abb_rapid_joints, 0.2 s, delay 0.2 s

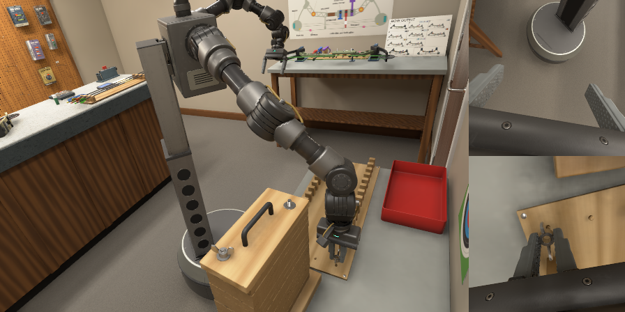R joints 13 69 -50 42 -50 10 17, 234 -764 44, -1 -1 -100, -64 77 0, 19. L joints 112 23 -143 88 -39 53 -167, 501 216 345, -44 -30 -85, -57 82 0, 110. Torso joints 863. Base. Camera -152 -1273 785, 20 84 -50, 94 -31 -14
T_ROB_R: MoveAbsJ [12.6,69.0,-50.2,41.7,-49.8,10.1,17.3], vmax, fine, tool0;
T_ROB_R: g_MoveTo 18.8;
T_ROB_L: MoveAbsJ [111.8,22.8,-142.8,87.9,-39.0,53.2,-166.7], vmax, fine, tool0;
T_ROB_L: g_MoveTo 110.0;
Set_torso [863.1];
Set_base [0.0,0.0,0.0];

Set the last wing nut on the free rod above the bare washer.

T_ROB_R: MoveAbsJ [2.2,86.9,-42.3,67.9,-51.2,10.9,31.0], vmax, fine, tool0;
T_ROB_R: g_MoveTo 0.0;
